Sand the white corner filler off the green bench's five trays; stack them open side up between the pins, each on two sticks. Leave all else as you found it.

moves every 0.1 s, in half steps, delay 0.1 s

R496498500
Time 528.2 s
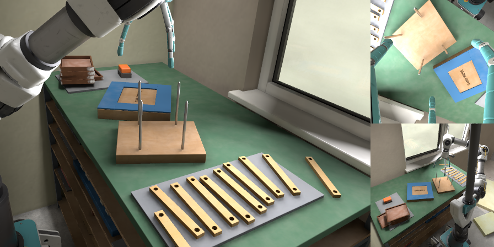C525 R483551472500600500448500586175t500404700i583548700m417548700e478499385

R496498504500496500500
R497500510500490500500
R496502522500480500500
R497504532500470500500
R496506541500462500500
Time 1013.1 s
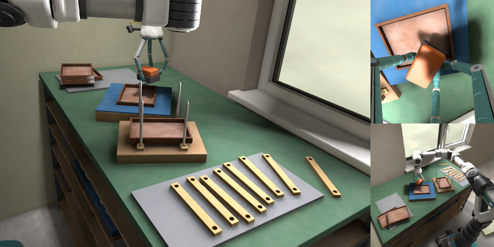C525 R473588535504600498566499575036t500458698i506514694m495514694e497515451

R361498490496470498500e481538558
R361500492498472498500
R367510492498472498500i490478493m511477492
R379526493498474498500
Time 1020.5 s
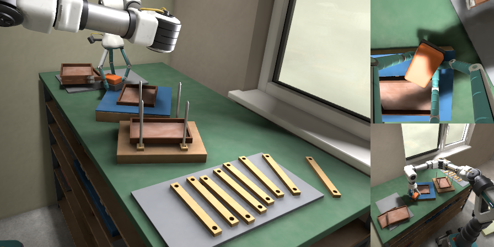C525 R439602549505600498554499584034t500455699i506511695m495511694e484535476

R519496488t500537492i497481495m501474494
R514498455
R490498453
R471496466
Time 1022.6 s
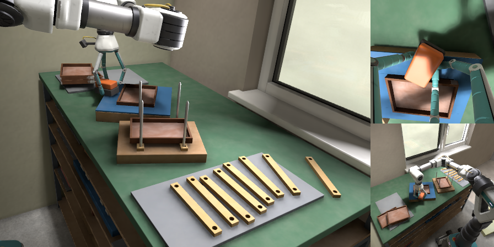C525 R437602533507600496543501590034t500455699i506511694m495511694e489531468

R494496571502514498500
R491496599500522498500
R493496603500522498500
R511494579500516498500
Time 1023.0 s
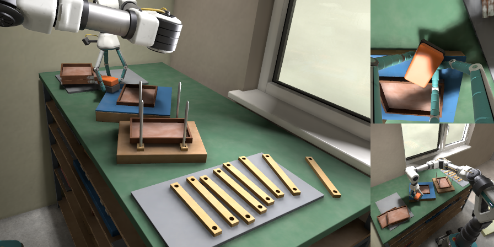C525 R437602545507600495550500587034t500455699i506511694m495511694e485534474

R528494544
R529498487502504498500
R515500448
R493500466
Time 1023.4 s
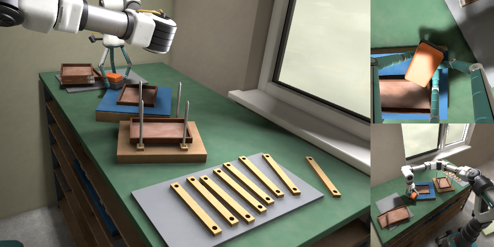C525 R440602551507600495554500584034t500454699i507510695m497511694e481536480

R477496508i495480495m497475495
R489494537
R509494531
R523498484
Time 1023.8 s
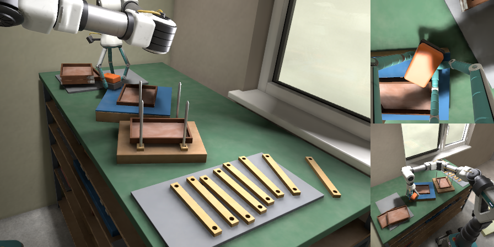C525 R438602552508600495555500584034t500454699i506511695m495511694e481537480

R515500446i498479495m500475494
R493500466
R477496510
R487494537
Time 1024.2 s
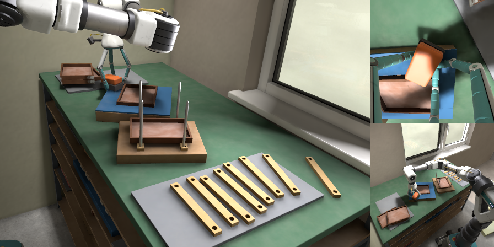C525 R440602548508600496555499584034t500454699i507510695m495511694e484535477

R509494529
R520498482
R515500446
R493498468i495480494
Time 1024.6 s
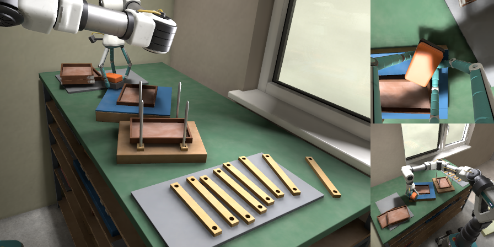C525 R440602551508600495555500584034t500454699i508510695m496511694e481536480

R479496512i494480494m497476496
R487494537
R507496532m500475495
R519496490
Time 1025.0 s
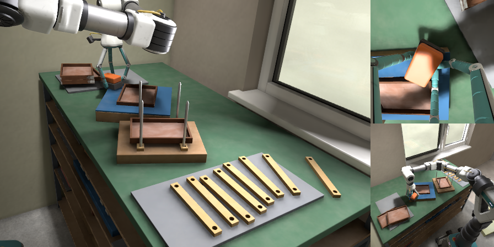C525 R438602552508600495555500584034t500454699i507510695m495511694e481537480

R514500459
R494498472
R478496506
R488494527
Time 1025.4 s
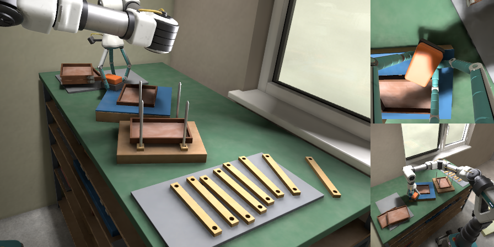C525 R440602549508600496555499584034t500454699i507510695m495511694e483536477

R506494524
R519498488
R514500459
R494500474
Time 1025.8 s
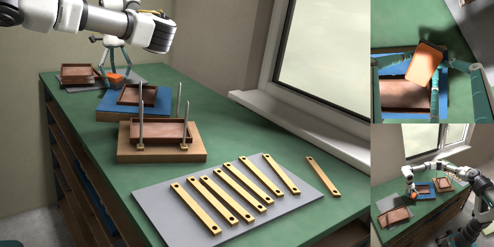C525 R440602551508600495555500584034t500454699i508510695m496510694e481536480

R480496506
R488494527
R504494524
R517496490
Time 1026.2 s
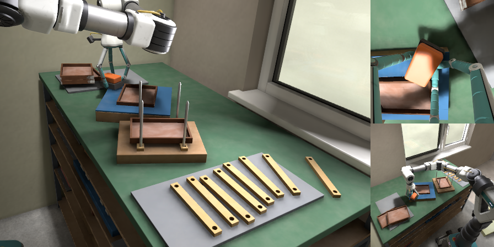C525 R438602552508600495555500584034t500454699i507510695m495511694e481537480

R515500461
R490500457
R473498462500498500500
R470496457500492500500
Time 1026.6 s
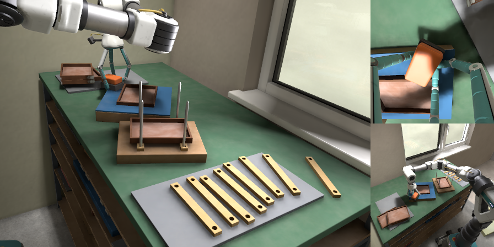C525 R439603548508600496555499584034t500454699i507510695m495511694e483536477

R481496441500484502500
R495496424500480502500
R503494421500478502500
R503496442498484502500
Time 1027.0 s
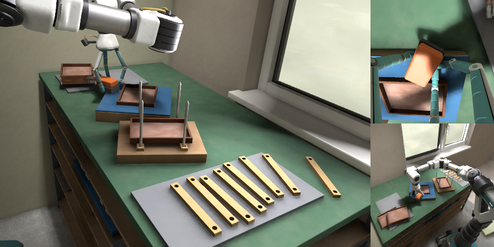C525 R437603539508600497547499588034t500454699i507510695m495511694e486534473

hold
hold
hold
hold
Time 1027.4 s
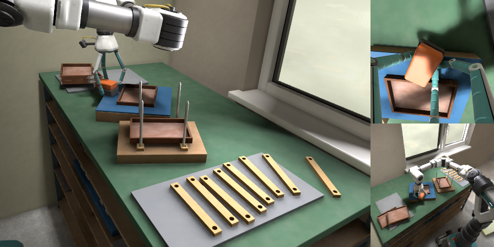C525 R437603533507600497542500591034t500454699i507510695m495511694e489531468

R498494526498508498500
R497494554497518494500
R495494579497524492500
R495494583497526492500
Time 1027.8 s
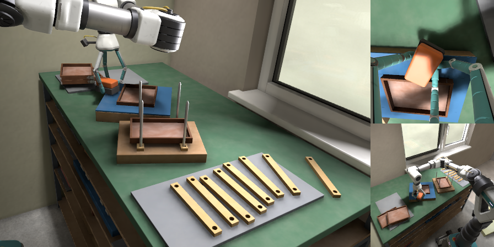C525 R437602538508600495548501588034t500454699i507510695m495511694e487533471

R508494562499518494500
R521494536500510496500
R526500498
R518504472
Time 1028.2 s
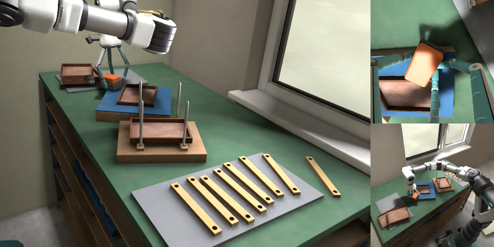C525 R439602548511599493556500583034t500454699i507510695m495511694e481537480

R490502475
R471498487502498498500i493480493m497476495
R470496477502492502500
R480494454502482504500
